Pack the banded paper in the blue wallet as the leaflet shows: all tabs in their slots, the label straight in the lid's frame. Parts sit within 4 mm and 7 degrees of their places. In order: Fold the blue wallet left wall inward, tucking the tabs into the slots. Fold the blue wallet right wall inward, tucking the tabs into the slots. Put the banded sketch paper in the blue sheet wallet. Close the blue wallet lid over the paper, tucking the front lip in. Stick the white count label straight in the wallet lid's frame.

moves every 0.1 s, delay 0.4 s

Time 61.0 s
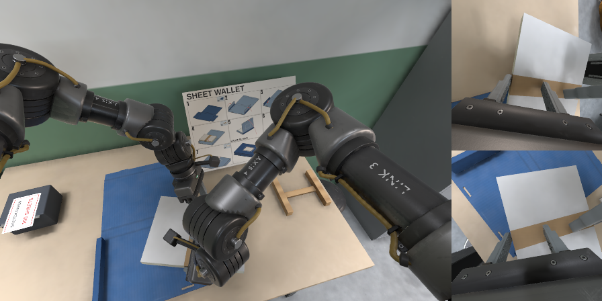C548 R476655294461588528513475596064e533566322 L482655326531591473489475404062e415552325 E500548

B500500511
B500500513
B500500514
B500500516
B500500517
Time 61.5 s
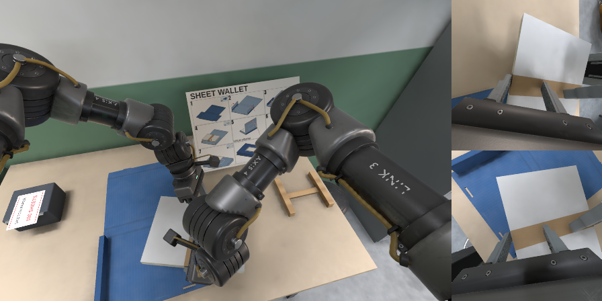C548 R476655294461588528513475596064e533566322 L482655326531591473489475404062e415552326 E500548

B500500517
B500500517
B500500517
B500500517
B500500516
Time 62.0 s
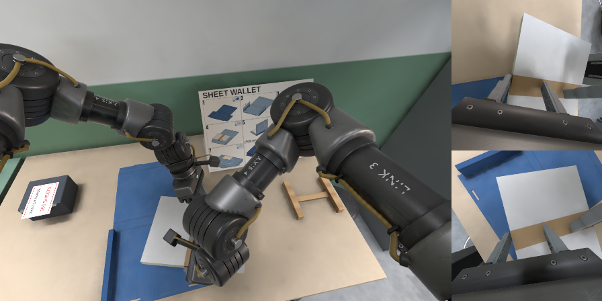C548 R476655294461588528513475596064e533566322 L482655326531591473489475404062e415552326 E500548

B500500514
B500500512
B500500511
B500500509
B500500506
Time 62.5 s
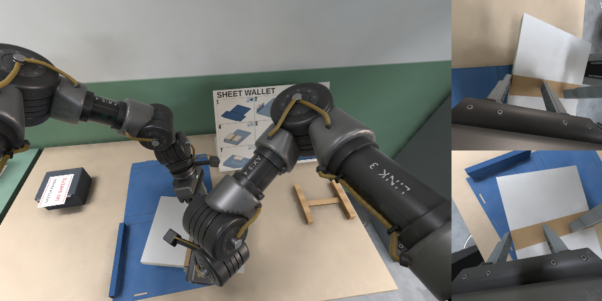C548 R476655294461588528513475596064e533566322 L482655326531591473489475404062e415552326 E500548

B500500504
hold
B500500502
B500500504
B500500506
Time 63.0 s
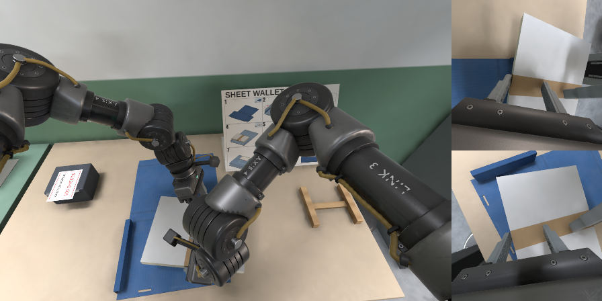C548 R476655294461588528513475596064e533566322 L482655326531591473489475404062e415552325 E500548

B500500509
B500500511
B500500513
B500500515
B500500516
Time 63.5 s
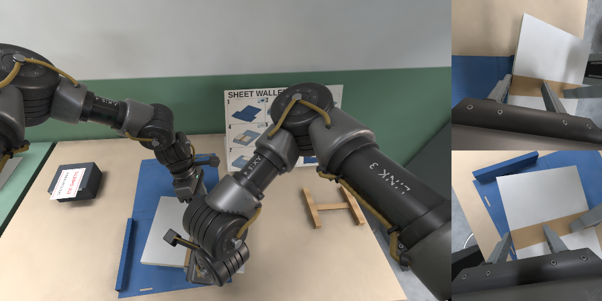C548 R476655294461588528513475596064e533566322 L482655326531591473489475404062e415552326 E500548

B500500517
B500500517
B500500517
B500500517
B500500517
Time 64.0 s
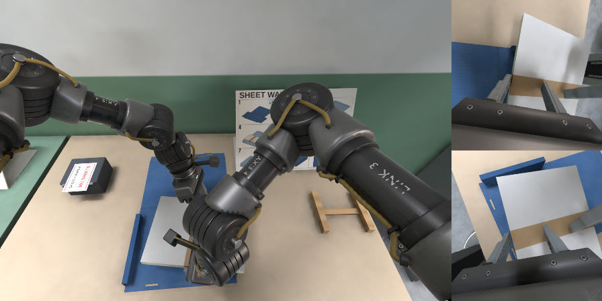C548 R476655294461588528513475596064e533566322 L482655326531591473489475404062e415552326 E500548

B500500515
B500500513
B500500512
B500500510
B500500508
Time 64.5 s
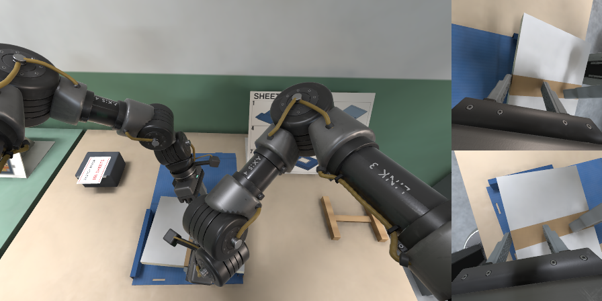C548 R476655294461588528513475596064e533566322 L482655326531591473489475404062e415552326 E500548

B500500505
hold
B500500503
B500500506
B500500510
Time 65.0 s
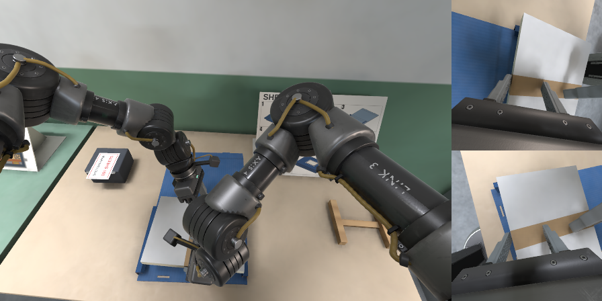C548 R476655294461588528513475596064e533566322 L482655326531591473489475404062e415552326 E500548

B500500511
B500500509
hold
hold
hold
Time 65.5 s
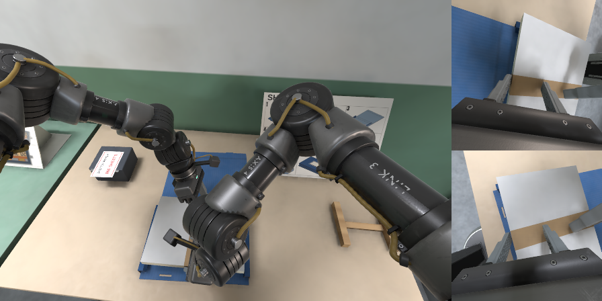C548 R475655294461588528513475596064e533566322 L482655326531591473489475404062e415552326 E500548

R503504506 L501505492497500501500
R504509506503500500500e510517501 L501510492
R504512506503499500500e515523501 L501513492497499500500
R503510507e515522501 L501512493e497515501
R502510507 L500512493e497518499
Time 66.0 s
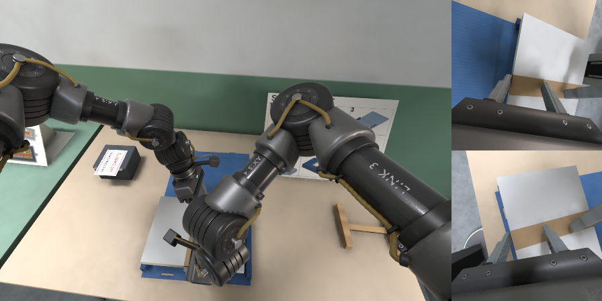C548 R475655294461588528513475596064e533566322 L482655326531591473489475404062e414552325 E500548

R501512507 L500513492e499518499
R500514507 L499514492
R501514507 L500515493
R501512507 L500514493
R501509507 L500511492
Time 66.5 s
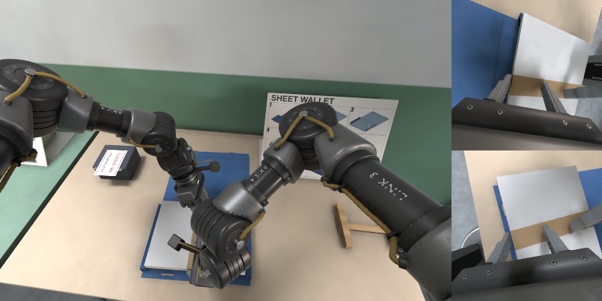C548 R476661294461588528512475596064e538576322 L483661326532591473491475404062e414558325 E500548

R501507507 L499508492
R501505506 L499506493
R501503504 L500504495
R501501502 L501502498
R500500499 L501500500
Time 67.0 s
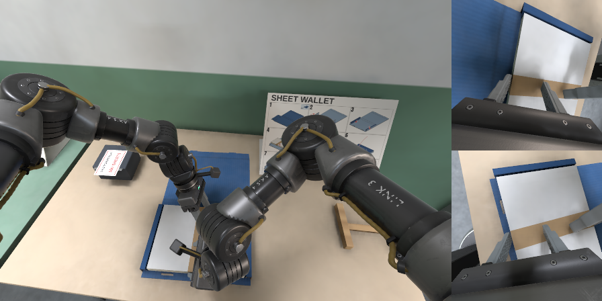C548 R476668294461588528512475596064e541583321 L482668326532591473491475404062e415564325 E500548

R500500497 L501499503498500500500
R500498494501500500510e495505497 L501498505499500500510
R500497493e498507497 L500497507
R500497495
R500499498500500500492 L500499502500500500490
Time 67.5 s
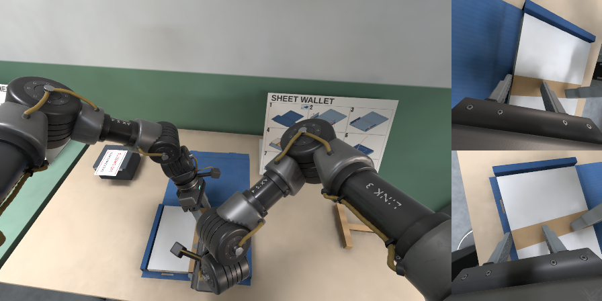C548 R476669293461587530512473595061e541584320 L483669327531590471490473404059e417565325 E500548

hold
hold
hold
hold
hold
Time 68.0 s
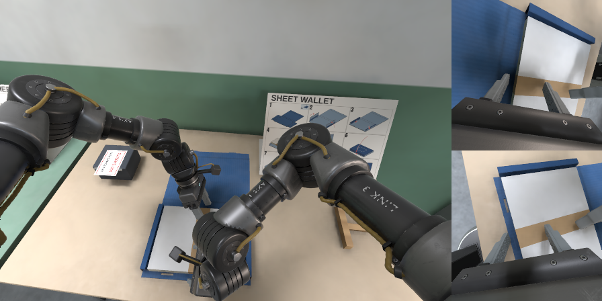C548 R476668291461587530512472595070e539586319 L483668329532590471491472404070e418565326 E500548

hold
hold
R501499500
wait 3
R500492500 L500496500
R501483500 L500492500
R507474501499501499500 L500486500501501499500
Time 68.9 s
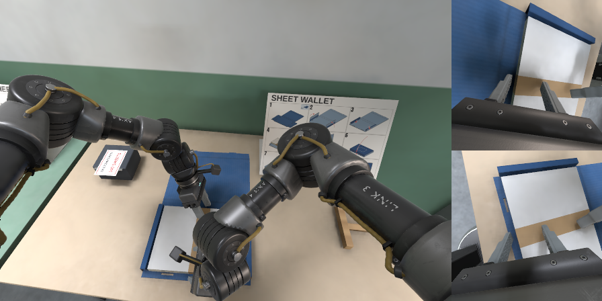C548 R477668291461587530512472595061e539586319 L483668329532590471490472404060e418565326 E500548

R516471503497503498500 L501483498503502498500
R532477507496504498500 L503480495505503497500
R546486511495505498540 L505480491505504497460
R555494514494505497540 L509483486506505497460
R557498516493506497540 L511489481507506496460
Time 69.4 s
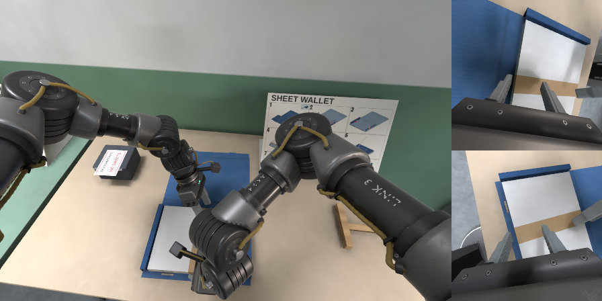C548 R478661292461587529513473596061e537581320 L483665329532590471489473404060e417563326 E500548

R556501518492507496534e576494503 L512494478508507495460
R553501520492507496500e576491497 L511497478508507495471
R551501524492507496500 L511499477508507495500
R550501527492508496500 L511500476508506495500
R549501530491508496500 L512500477508506494500
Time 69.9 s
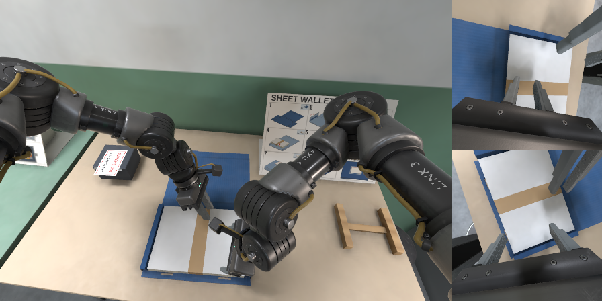C548 R502655298468592524521482596096e559573326 L486657322535591479480485403021e412557325 E500548

R547501532491507496500 L512500477508507494500
R546501533492507496500 L511500479508507495500
R545501534493507496500 L510500480508506495500
R542501532494506497500 L508500483507505496500
R537501530495505497500 L507501486506504496500e503507500
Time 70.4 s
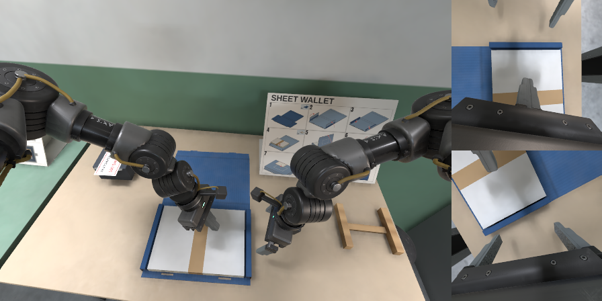C548 R528656311477596513533495594108e595568321 L492657311542590487468501405000e411559325 E500548

R531500525496504498500 L505500491505504497500
R525500520496503498500 L503500493503503498500
R514500511 L501500496502502499500
R505500504499501499500 L500500498501501499500
hold
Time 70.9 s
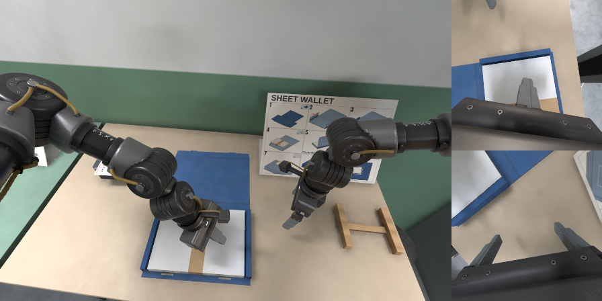C548 R548657327483598504542503591108e614563313 L496657302547588494460516410000e412563325 E500548

hold
hold
L501500500 B500500504
B500500515
B500500531
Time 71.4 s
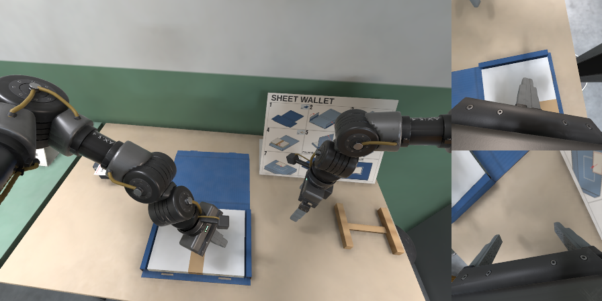C548 R554657331485599502544505590108e616562311 L497657301549587495458519411000e413564325 E500548

L498500500 B500500545
L497500500 B500500558
R498500500 B500500567
R498500500 B500500572
B500500572
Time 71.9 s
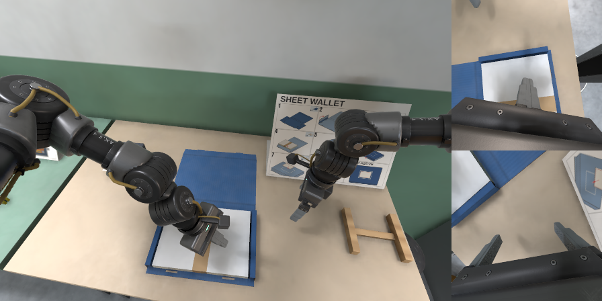C548 R553657331484599502544505590108e617562309 L497657301549587495458519411000e414564326 E500548

B500500569
B500500564
B500500553
B500500541
R502500499 B500500525
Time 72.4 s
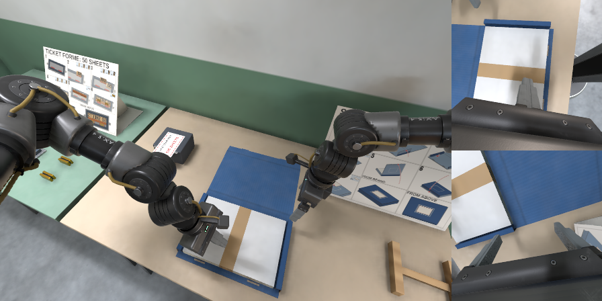C548 R553657331485599502544505590108e619562308 L497657301549587495458519411000e416564327 E500548

B500500510
R503500499e500497500 L502500500
hold
hold
hold
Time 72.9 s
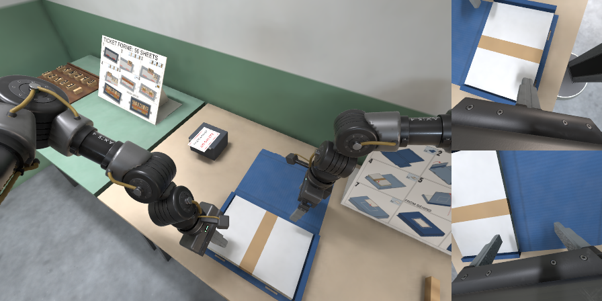C548 R554657331485599502544505590108e617562311 L497657301549587495458519411000e413564325 E500548

R500500501
R503500506 L500499500
R507501513 L500498500
R510502522 L500498500
R513503529 L499497500
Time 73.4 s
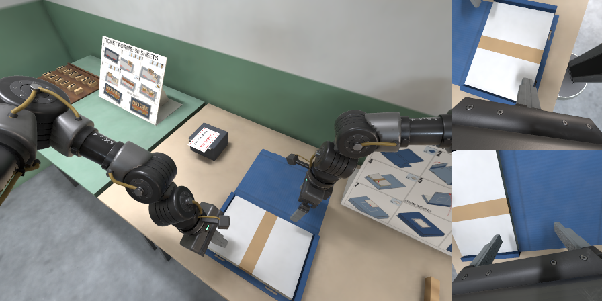C548 R554657331485599502544505590108e616562312 L497657301549587495458519411000e413565325 E500548

R516503535 L499496500
R519503541 L499496500
R520504543 L499499501
R520504543 L499502501
R519505541 L499503500
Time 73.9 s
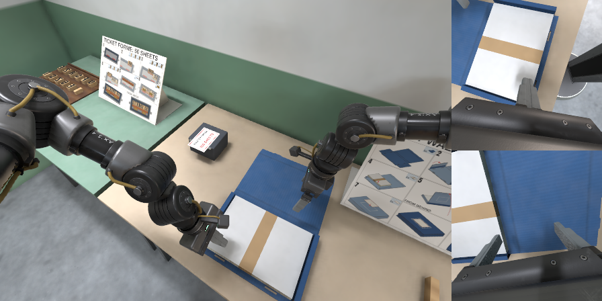C548 R558658341485599501544506590108e616562312 L497656301549587495458519411000e412564325 E500548

R517505538 L500503500500499500500
R514506531 L500503500
R511506524501499500500 L500503500
R508506517 L500502499
R505506512 L500501499
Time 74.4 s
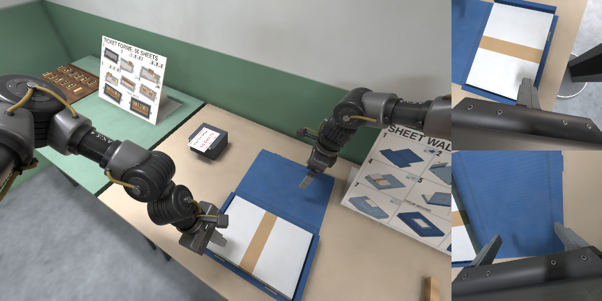C548 R568660362484599501544506590108e610562315 L497656301549587495458519411000e412564325 E500548

R503504506
hold
hold
hold
R499505499499500497500 L500506500
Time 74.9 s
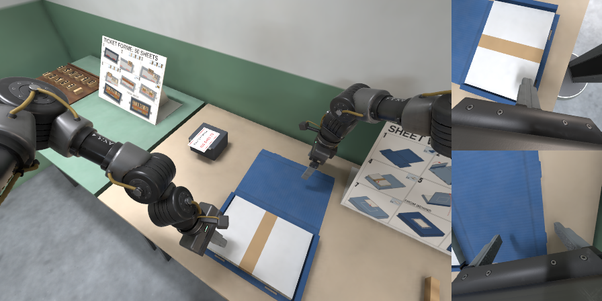C548 R573663372484599501543506590108e602565319 L497657301549587496459519411000e412565324 E500548

R497511498498500495500 L499511500
R496515497497500494500 L498515500
R496516497497500494500 L498516501
R497517497496500493500 L499517500
R498517498496500493500 L500516500
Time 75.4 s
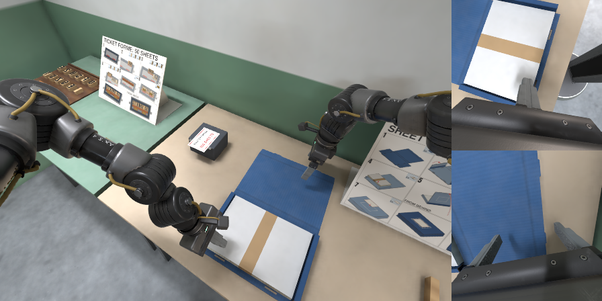C548 R572665372487599501543505590108e601566320 L497659301549587496459519411000e412566325 E500548

R499513499498500495500 L500512500
R499509499 L500508500
R500505498500500499500 L500506500
R500504497 L501505499
R499502497 L501505500
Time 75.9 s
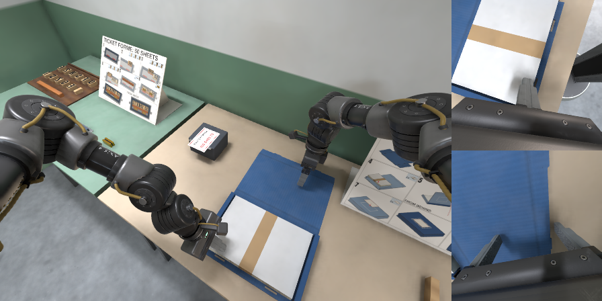C548 R571673371497600495544506590108e589571323 L496667301549587496459519411000e411573323 E500548

R498502496 L501506500
R497501495
R498501496500500501500
R499500497501500506500
R499497497504500511500
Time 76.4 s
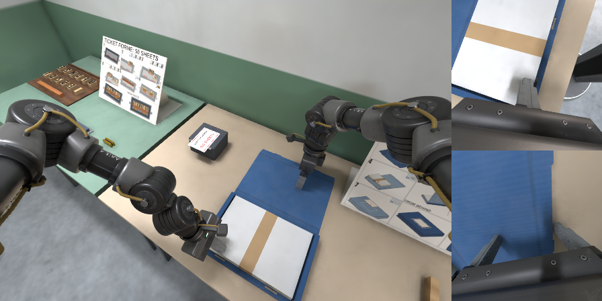C548 R571675370499600495544505590109e587573323 L496668302549587496459519411000e411575323 E500548

R498495497506502515500
R497494498508504517500
R496490498508505518500
R495483499508506517500
R495472497505504513500
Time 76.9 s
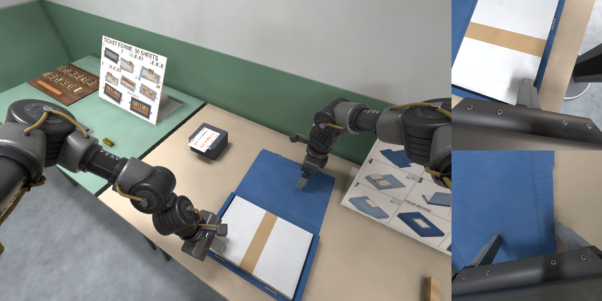C548 R570674369490600500544504590110e595572321 L496668301549587495459519411000e411575323 E500548

R495463494503501510500
R494454490500499506500
R492450486498498504500e517469492
R489446481496497503500
R487445476495496503500
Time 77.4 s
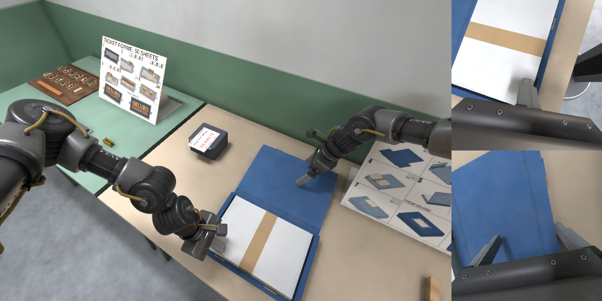C548 R569666369466593514550505586110e615572311 L496668302549587495459518411000e411575323 E500548

R485447472495496503500
R483450469495496503500
R481453466495497502500
R479457463494497501500
R477462460493497501500
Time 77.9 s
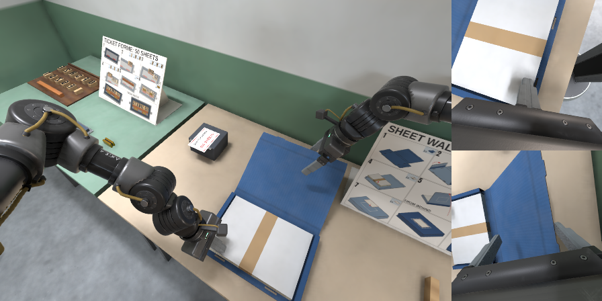C548 R565640361461591510547510588109e625558305 L496668302549587495459519411000e411575323 E500548

R476468456491497500500
R475477453491497500500
R472484452491497500500e493490504
R471493450490497500500e490494507
R470499449490497500500e487498510
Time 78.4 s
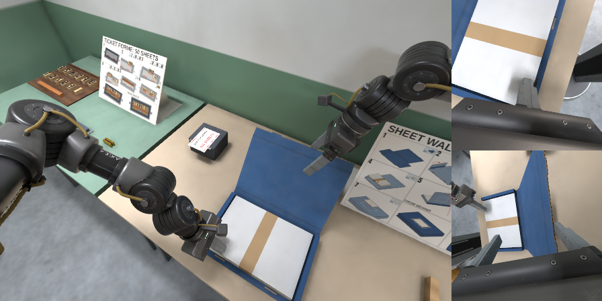C548 R555618342459591500543519588109e629547301 L496668302549587496459519411000e411575323 E500548

R470507450490497500500e486505513
R471513451491497500500e483509515 L500504499
R472521454492498499500 L498495495
R474528457494499498500 L494486489e497488502
R477535462495500497500 L485480478e488488499
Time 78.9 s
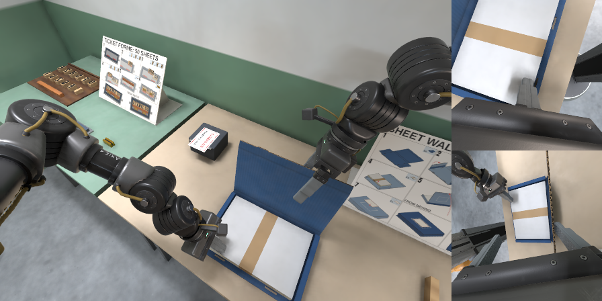C548 R541613317460591485540532586109e626542304 L496668302549587496459519411000e411575323 E500548

R480541467497500496500 L476482468e475501492
R483547472498500497500 L474487466501503502500e478506492
R485549478499500497500 L478490472502507504500e492499498
R490550485500500497500 L485488480502511505500e510483505
R494548490501500497500 L492485488503512507540e522474511
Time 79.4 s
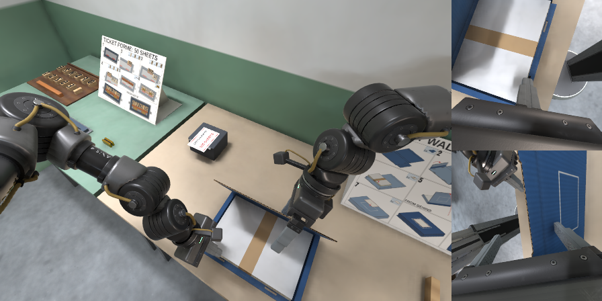C548 R528626295464590474539539583108e614550313 L492663295549587496459519411000e409571323 E500548

R498542495502501498500 L504487502503513507540e533469513
R501535499502501499500 L514494514503513507540
R502526503502501499500 L521500521503513507540
R503519504502500499500 L523505521503513507540
R502511504 L523510518503512507540
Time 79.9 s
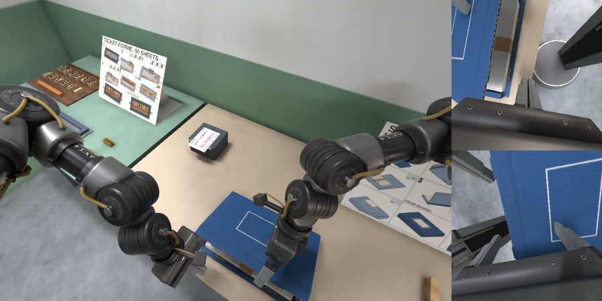C548 R522650286470592474541537583108e601569319 L484656284541591493445519419009e407568323 E500548

R501506502 L524513514504512507540
R501503502 L523514510504512507527
L522515506504512507500
L516513504503511506500
R500500501 L511509502502510505500
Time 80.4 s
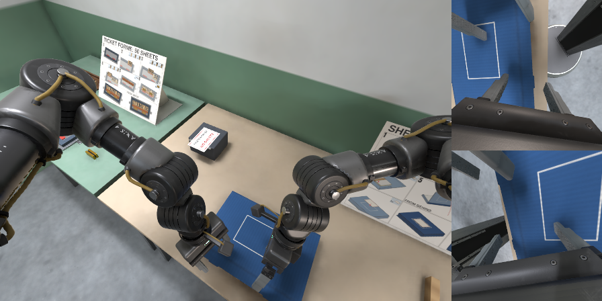C548 R522660287471593477542534584108e600578318 L494658294528595490427515434081e427558327 E500548

L505505502
L502502500501502501500
hold
hold
hold
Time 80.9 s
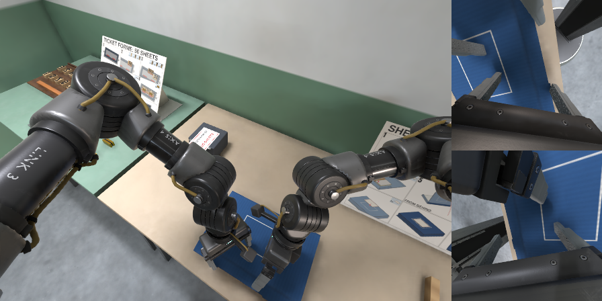C548 R522660287471593477542534584108e599579317 L503664296516598491414509450101e446559327 E500548

L501503501500500501506
R500499501 L502505502501501501500
R501493506503501499500 L502504502
R502488514506502499460
R503489527508502499460
R505495540509502498460
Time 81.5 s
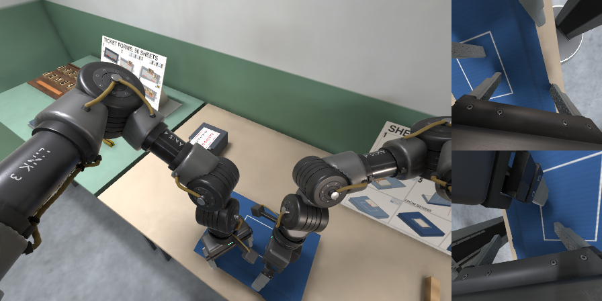C548 R522660287471593477542534584108e600579317 L503664296515598491414509450101e448560326 E500548

R507499549510502498460
R508502553510503498460
R508503554510503499460e505491499 L503500499
R508504555511503499460 L506500497
R508505554511502498464 L510500494
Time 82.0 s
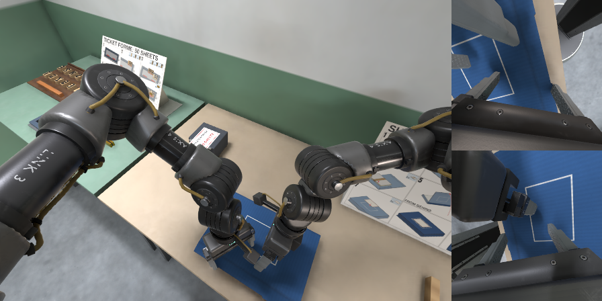C548 R524657297472595487545525586076e601574319 L503665297514599492413509451106e450560326 E500548

R508508552510502498500 L512501492
R506513544510502499500 L514501492
R504518534511503499500 L513500492e510508497
R501521519510503499500 L511500493e506509498
R499520506508502499500 L508501495e501511499
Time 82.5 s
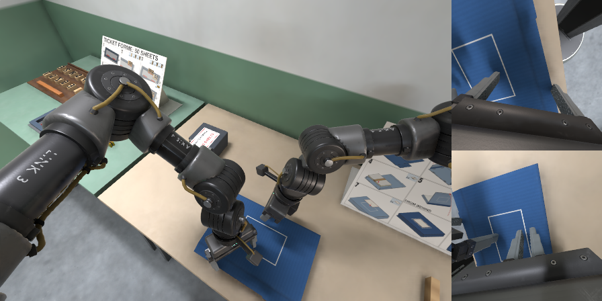C548 R528659324475597505549508587007e603570318 L505665296514599492413509451107e452560326 E500548

R497517497505501499500 L504503498499500496500e491511501
R497512495 L502505499498500493500
R497506495 L500507500498500492500
R498502496 L500508501499500492500
R499501497 L501510502499501491500
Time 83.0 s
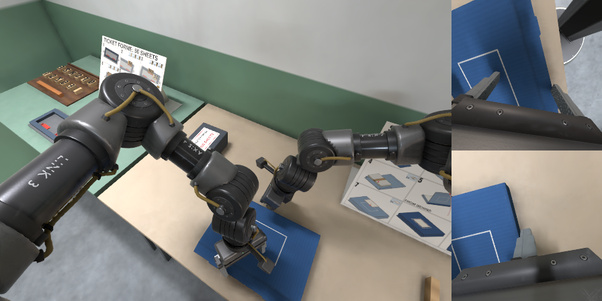C548 R529666339477595520553495585000e601576317 L511665292514599492413509451107e456564324 E500548

R499501497 L501512503498501489500
R498501496 L501513504497502487500
L501512504496502486500
R498501496 L501511504496503486500
L502507505497502487500
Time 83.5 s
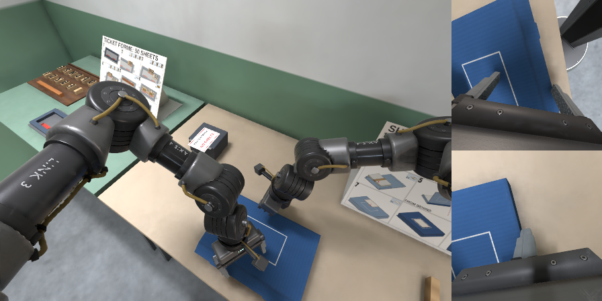C548 R528670338478595524553491584000e601579317 L511666293525596488414516452106e447568326 E500548

R497501495 L503504507499502490500
R497501494 L504502508501501494500
R496501493 L505500511502500496500
R496501492 L507499513503500497500
L508498514505500499506
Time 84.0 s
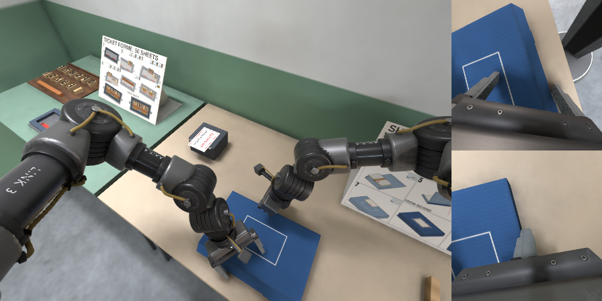C548 R528670338478594525553490584000e601579317 L511670293541588478416527453108e432577325 E500548

L509497515507500502500
L508497514507499504500
L508498514505499504500
L508499514504499504500
L508500514
